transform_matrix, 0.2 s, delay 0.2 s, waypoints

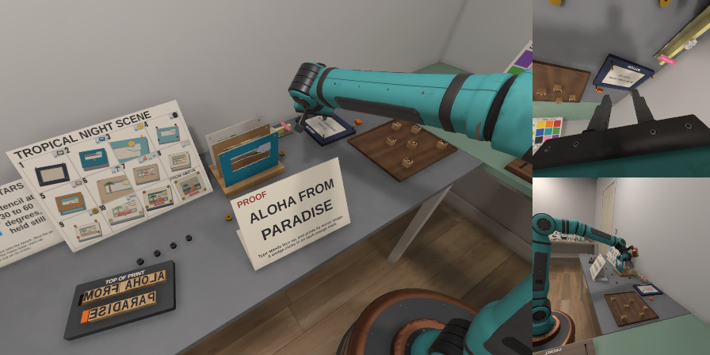R 742 -106 160, 33 -54 -77, 85 53 -1, 36. Base. Camera 253 432 632, 57 -37 -73, -59 -80 -6
matrix: -0.417 0.847 0.329 0.742 0.651 0.531 -0.543 -0.106 -0.635 -0.012 -0.773 0.160; gripper: 0.036
base: 0.000 0.000 0.000

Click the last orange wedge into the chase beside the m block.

matrix: -0.056 0.998 0.033 0.776 0.717 0.063 -0.695 -0.226 -0.695 -0.015 -0.719 0.120
